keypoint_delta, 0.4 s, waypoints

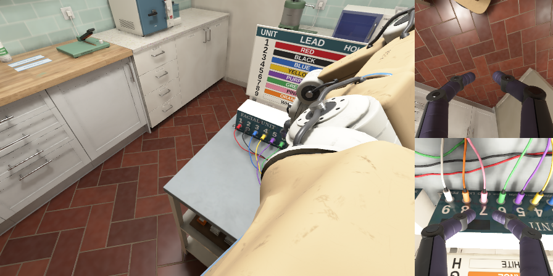R 334 529 530, 27 89 37, -81 0 59, 24, tips 0 -20 145, 0 20 146. L -424 402 -146, -9 100 0, -8 0 -100, 25, tips 0 21 146, 0 -20 147. Base. Head -55 44. Camera 650, 0 70 72, 100 0 0

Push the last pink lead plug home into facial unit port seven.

R467442453503501498495501502t500499501i500500500 L500500500500500501500500501i500500500 B500500500 E500500
